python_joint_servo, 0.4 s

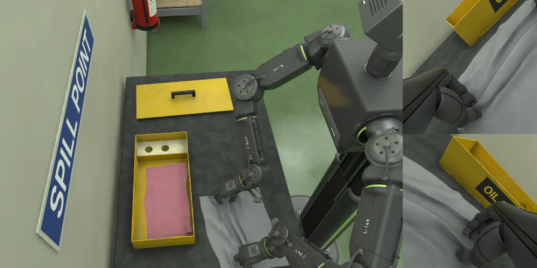R joints 58 2 -116 84 16 -74 112, 418 73 13, 4 0 -100, 100 1 4, 23, tips 13 19 104, 17 53 106, 3 55 105, -11 52 102, -23 54 92. L joints 56 64 -119 112 -11 -48 110, 371 282 13, 1 0 -100, -100 -1 -1, 7, tips 13 -27 104, 17 -39 104, 3 -54 104, -11 -41 103, -24 -43 91. Torso joints 894. Base. Camera 552 603 1152, -5 -60 -80, -100 7 1
right.servo_j([1.004, 0.043, -2.021, 1.473, 0.276, -1.296, 1.954])
right.gripper.move(0.023)
right.move_thumb(0.013, 0.019, 0.104)
right.move_index(0.017, 0.053, 0.106)
right.move_middle(0.003, 0.055, 0.105)
right.move_ring(-0.011, 0.052, 0.102)
right.move_little(-0.023, 0.054, 0.092)
left.servo_j([0.980, 1.115, -2.077, 1.956, -0.184, -0.836, 1.919])
left.gripper.move(0.007)
left.move_thumb(0.013, -0.027, 0.104)
left.move_index(0.017, -0.039, 0.104)
left.move_middle(0.003, -0.054, 0.104)
left.move_ring(-0.011, -0.041, 0.103)
left.move_little(-0.024, -0.043, 0.091)
torso.move(0.894)
base.move(0.000, 0.000, 0.000)

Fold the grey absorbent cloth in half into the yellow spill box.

right.servo_j([1.001, 0.040, -2.022, 1.458, 0.273, -1.286, 1.951])
right.gripper.move(0.017)
right.move_thumb(0.013, 0.015, 0.105)
right.move_index(0.017, 0.043, 0.106)
right.move_middle(0.003, 0.046, 0.106)
right.move_ring(-0.011, 0.044, 0.102)
right.move_little(-0.023, 0.045, 0.092)
left.servo_j([0.980, 1.113, -2.076, 1.953, -0.185, -0.835, 1.920])
left.gripper.move(0.000)
left.move_thumb(0.014, -0.041, 0.100)
left.move_index(0.016, -0.031, 0.101)
left.move_ring(-0.011, -0.042, 0.103)
left.move_little(-0.023, -0.043, 0.091)
